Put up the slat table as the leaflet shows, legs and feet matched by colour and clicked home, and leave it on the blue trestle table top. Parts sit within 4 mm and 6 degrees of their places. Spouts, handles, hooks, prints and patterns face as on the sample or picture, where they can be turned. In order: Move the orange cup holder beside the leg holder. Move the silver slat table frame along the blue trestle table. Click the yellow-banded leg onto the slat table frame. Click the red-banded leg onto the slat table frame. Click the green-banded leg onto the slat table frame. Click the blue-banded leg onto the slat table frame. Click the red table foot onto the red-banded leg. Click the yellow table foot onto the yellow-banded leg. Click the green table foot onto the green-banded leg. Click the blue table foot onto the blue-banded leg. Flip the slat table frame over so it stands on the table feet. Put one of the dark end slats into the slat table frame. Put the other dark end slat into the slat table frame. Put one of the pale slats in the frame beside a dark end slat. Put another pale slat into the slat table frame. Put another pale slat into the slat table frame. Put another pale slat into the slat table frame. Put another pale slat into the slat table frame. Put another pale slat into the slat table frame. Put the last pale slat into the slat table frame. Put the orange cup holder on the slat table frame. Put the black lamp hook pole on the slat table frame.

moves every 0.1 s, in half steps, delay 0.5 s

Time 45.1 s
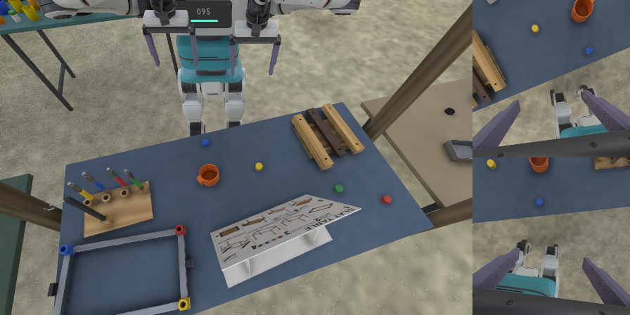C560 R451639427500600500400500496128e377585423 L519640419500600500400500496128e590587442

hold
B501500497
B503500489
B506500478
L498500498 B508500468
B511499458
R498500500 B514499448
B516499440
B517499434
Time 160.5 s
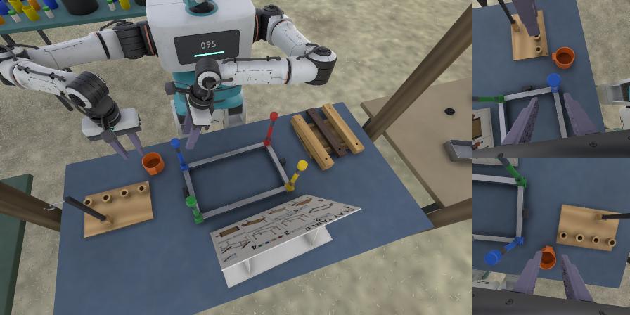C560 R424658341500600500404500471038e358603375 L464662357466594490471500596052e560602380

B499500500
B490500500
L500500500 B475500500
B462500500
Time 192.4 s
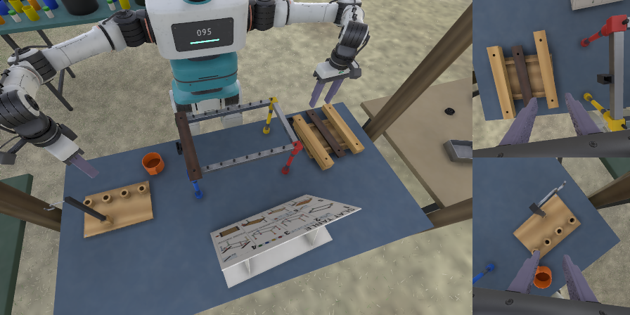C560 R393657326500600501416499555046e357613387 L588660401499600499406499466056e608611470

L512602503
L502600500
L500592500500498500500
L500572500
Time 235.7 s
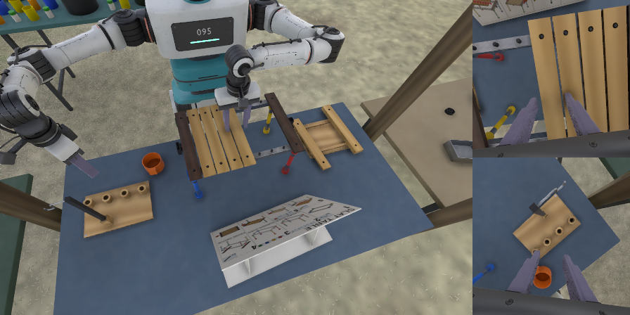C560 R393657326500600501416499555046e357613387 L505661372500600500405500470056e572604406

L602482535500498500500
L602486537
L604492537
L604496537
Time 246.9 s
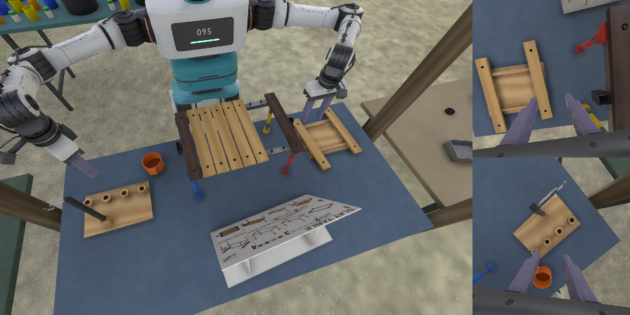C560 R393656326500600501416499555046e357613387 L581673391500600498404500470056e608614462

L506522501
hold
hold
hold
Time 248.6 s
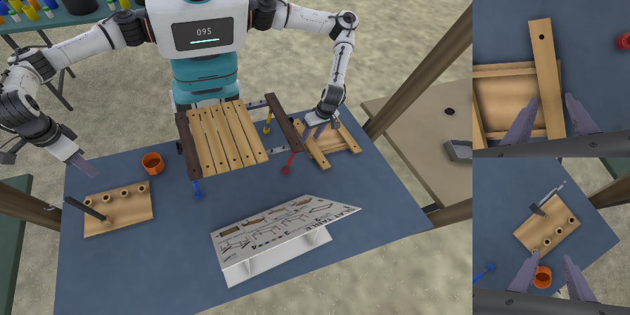C560 R393657326500600501416499555046e357613387 L590710393500600500407500464056e607621463

L500498500500500500477
hold
L500500500
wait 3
L500498500
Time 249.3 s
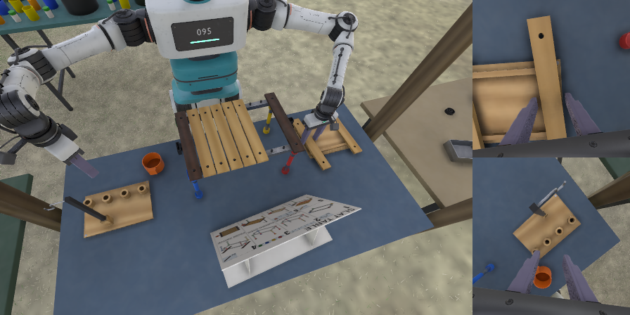C560 R393657326500600501416499555046e357613387 L590712393500600500407500464056e607622463

L500488500
L500474500498500500504
L500450500
L498428502500502500500
L500408500
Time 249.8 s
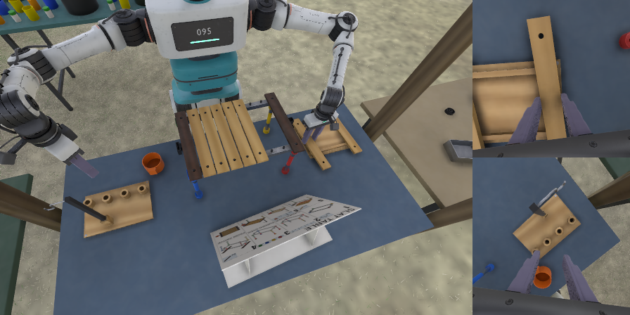C560 R393657326500600501416499555046e357613387 L590712393500600500407500464040e607622463

L500396500502502500500e503474506
L500390500e502474502
L494392499500502500500e502478496
L478398496e499482484
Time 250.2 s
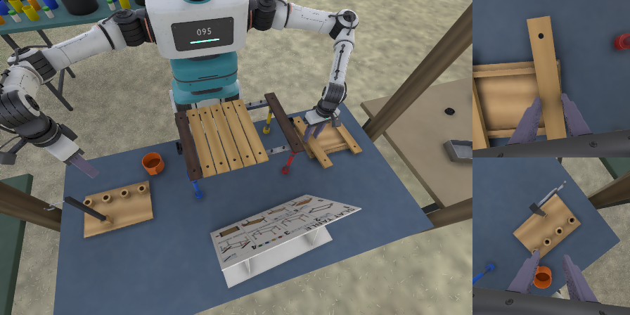C560 R393657326500600501416499555046e357613387 L590706393500600499407500464040e608620465

L459404490502502500500e497478466
L436422482502502500500
L416438478
L405454477500504502500
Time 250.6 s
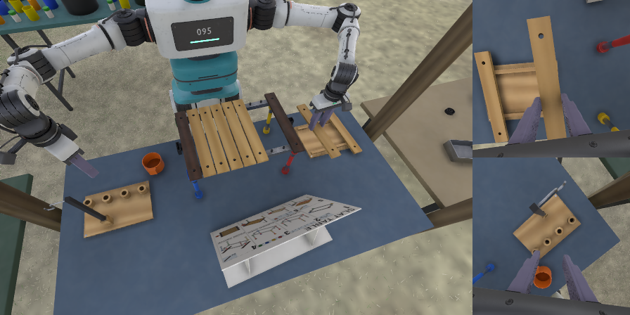C560 R393657326500600501416499555046e357613387 L590683393500600499406500465040e608615467

L399466475
L397474475e475476424
L395478474500502500500
L395482474
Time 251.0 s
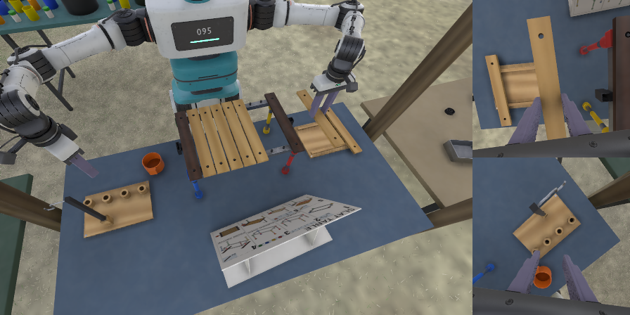C560 R393656326500600501416499555046e357613387 L581663391500600500406500466040e607611461

L395486474500502502500
L399492475
L408502478498502502500
L434514484
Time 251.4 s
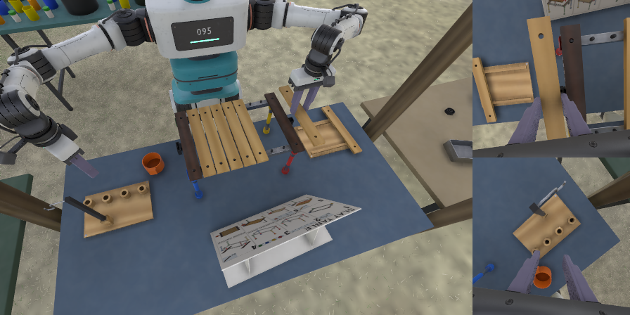C560 R393657326500600501416499555046e357613387 L560655386500600500405500468040e603607444

L463522491e482502478
L486516497500502502500e493500493
L498506500
hold
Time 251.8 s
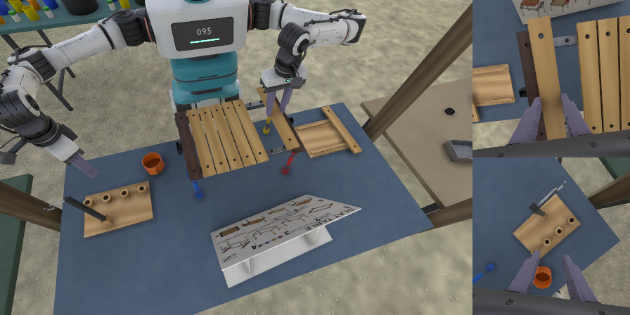C560 R393657326500600501416499555046e357613387 L537652381500600501405500469040e593603426

hold
L500516500
L500530500
L502528500
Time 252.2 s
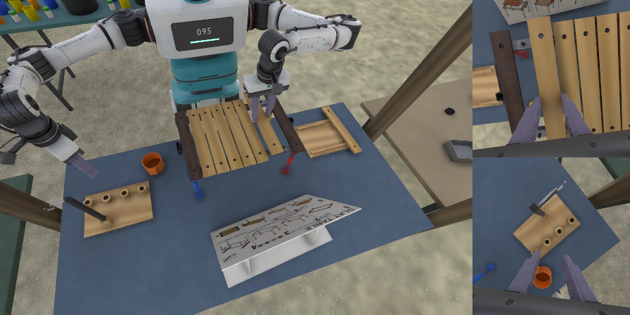C560 R393657326500600501416499555046e357613387 L527655379500600500404500470040e588603420

L500516500
L500510500
L500506500500500498516
hold
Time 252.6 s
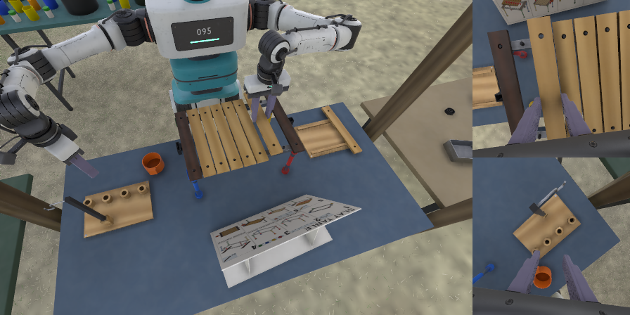C560 R393657326500600501416499555046e357613387 L527656379499600500404499471040e589603420

L500500500500500500500
hold
hold
hold
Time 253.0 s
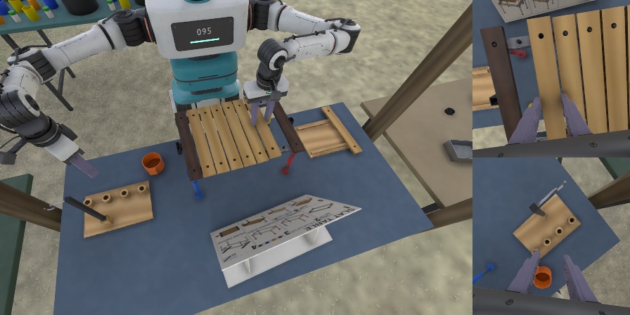C560 R393657326500600501416499555046e357613387 L527661379499600500404499471040e589606420

L500490500
L506480501
L529478509
L558478521500498500500
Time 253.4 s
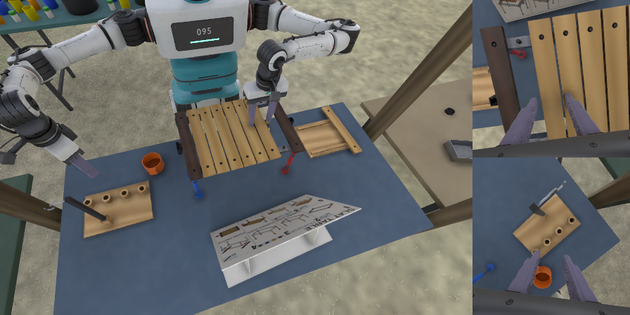C560 R393657326500600501416499555046e357613387 L527661379500600500404500471056e589606420

L583478530
L598482535500498500500
L604490537
L606500536500498500500e539506591
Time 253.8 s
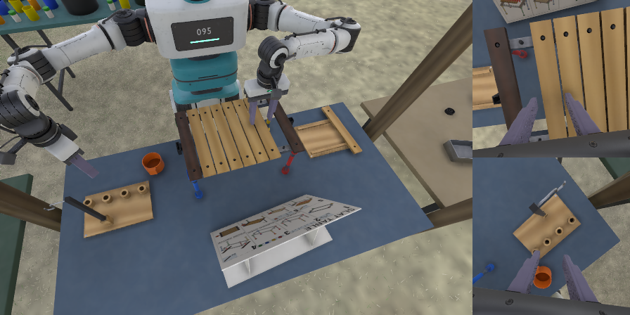C560 R393657326500600501416499555046e357613387 L528659379500600500404500471056e589605420

L606512534500498498500
L602524535500498498500
L598538535
L595546533
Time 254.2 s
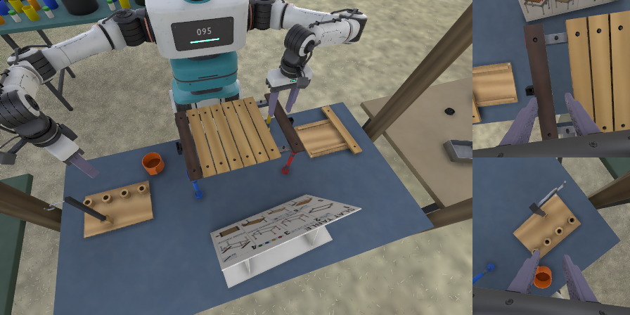C560 R393657326500600501416499555046e357613387 L547654385499600499405499469056e598605434

L591552532
L589558532500498498500
L589562532
L587562532
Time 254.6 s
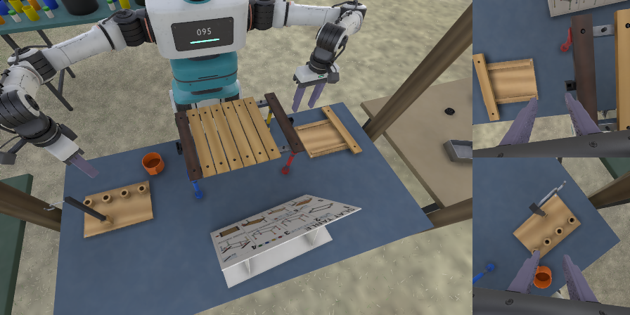C560 R393657326500600501416499555046e357613387 L570658393499600499405499468056e606609454

L587562530
L585564530
L585564530
L585564530
